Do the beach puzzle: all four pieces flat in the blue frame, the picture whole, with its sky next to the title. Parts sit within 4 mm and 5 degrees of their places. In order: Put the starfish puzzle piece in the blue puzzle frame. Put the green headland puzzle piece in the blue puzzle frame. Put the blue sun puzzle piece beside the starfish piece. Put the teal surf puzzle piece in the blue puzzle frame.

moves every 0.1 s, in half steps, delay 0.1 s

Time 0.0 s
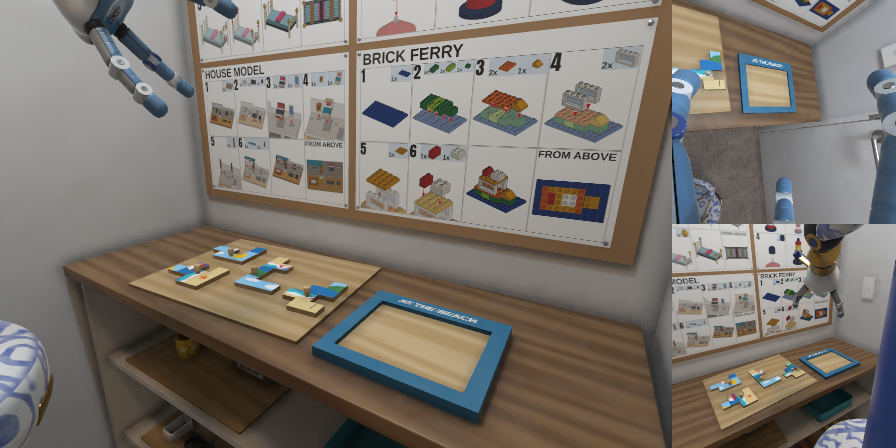C516 R453484373577561520541477412142t500418647i571541647m429541647e349436301

hold
B504499500
B513496500
B525493500
B533491500
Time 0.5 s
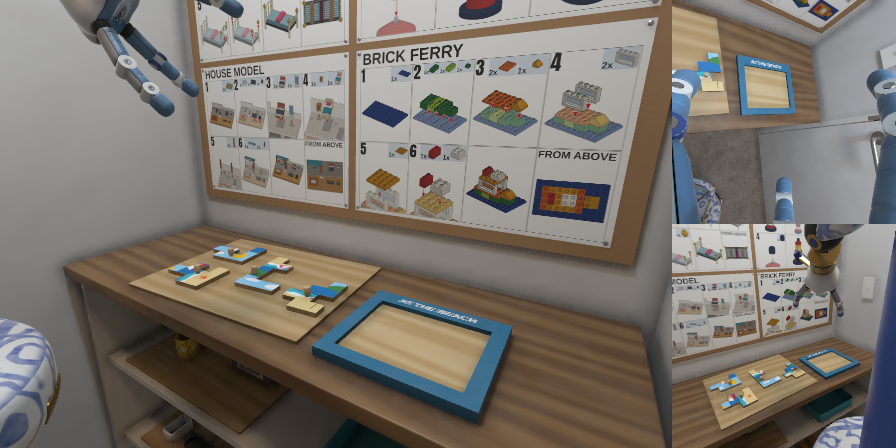C516 R456484373577560521541477412142t500418647i571541647m429541647e351436302

B537490500
B534490500
B528492500
B516495499
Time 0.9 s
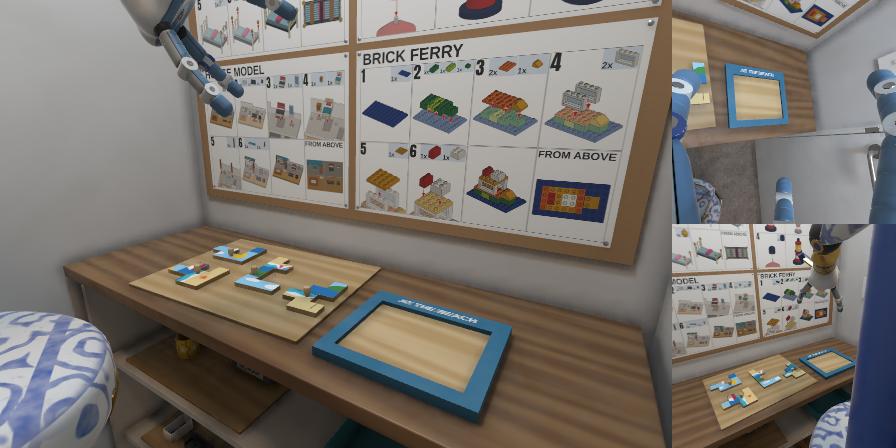C516 R469484376577561520541477412142t500418647i571541647m429541647e366436304

hold
hold
hold
hold
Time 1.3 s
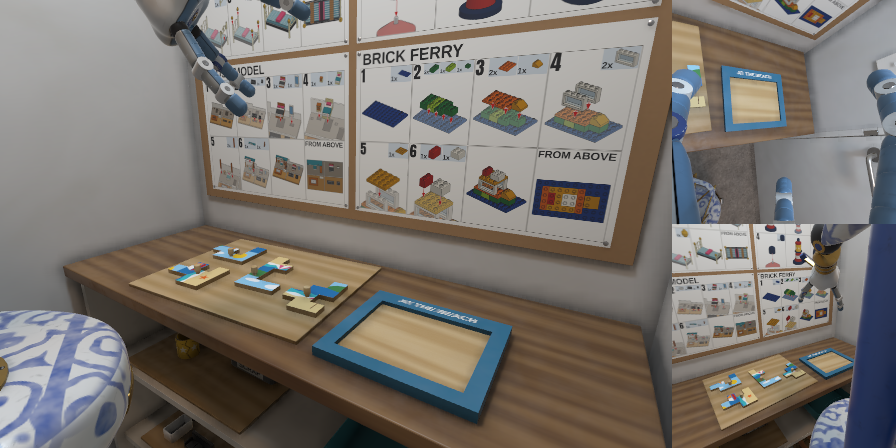C516 R473484376577561520541477412142t500418647i571541647m429541647e370436305

hold
hold
hold
R495510510500494504500t500503500i497499500m503499500
R486524519497488508500t500509500i493496500m507496500
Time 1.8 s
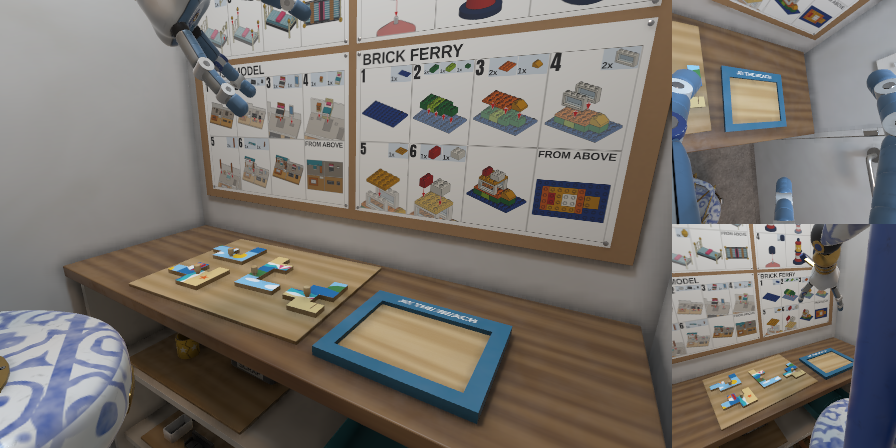C516 R474484376577561520541477412142t500418647i571541647m429541647e370436305

R477540532495482512500t500512500i490494500m510494500
R470552543494476516500t500511500i491494500m509494500
R467560553494470519500t500508500i491495500m509495500
R464566555494468521500t500506500i491495500m509495500
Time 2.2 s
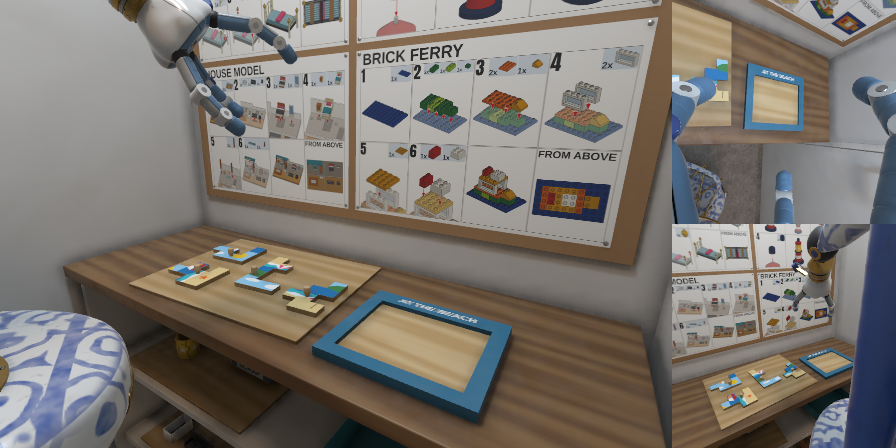C516 R468493384567568529556479420122t500431647i560534647m440534647e375434304

R460570556492468521500t500505500i491495500m509495500
R458572558492468519500t500505500i491495500m509495500
R456572562492468519500t500506500i491495500m509495500
R456572562494470519500t500507500i491494500m509494500
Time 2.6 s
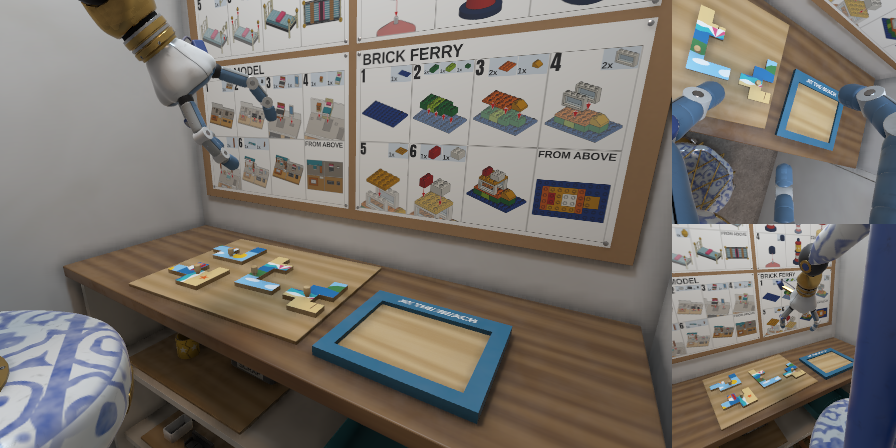C516 R460508396550578537575483435102t500438647i550529647m450529647e388431307

R454574562494470519500t500508500i490494500m510494500
R454574562492470517500t500508500i490494500m510494500
R453572564492470517500t500508500i490494500m510494500
R453574564494472518500t500508500i489494500m511494500
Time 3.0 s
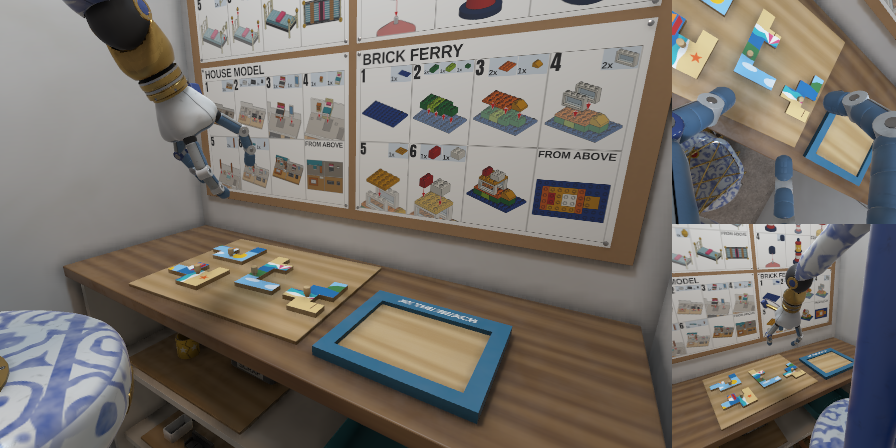C516 R450524410532586541588490453078t500447647i538522647m462522647e402429317

R452574561494472516500t500509500i489494500m511494500
R452574561494472516500t500512500i489494500m511494500
R449574563495472514500t500512500i489494500m511494500
R450574561497474514500t500513499i490494499m510494499
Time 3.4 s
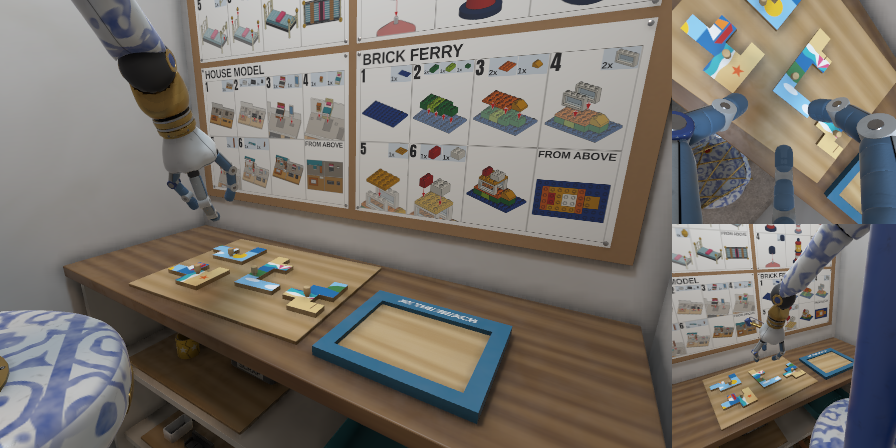C516 R440539422514590540596498472052t500459647i526515647m474515647e417432332

R450574559497476514500t500513499i494497499m506497499
R450574557497476512500t500513500i496498500m504498500
R452572553497476510500t500506500i499499500m501499500
R455566548497480510500t500503498i492495497m508495497
